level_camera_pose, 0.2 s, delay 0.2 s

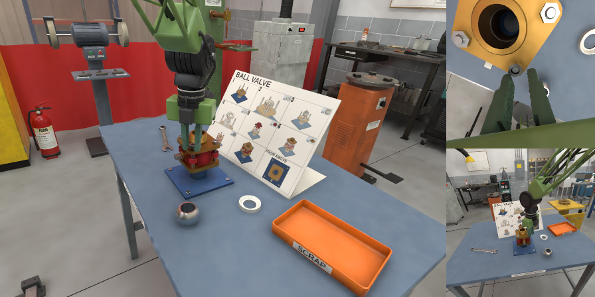R -67 334 598, 0 100 0, 98 0 -22, 21. Base. Camera 466, 2 48 88, 100 -5 0
R483583399500600500598500478021 B500500500

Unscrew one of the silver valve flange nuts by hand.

R483583403500600500598500478021 B500500499
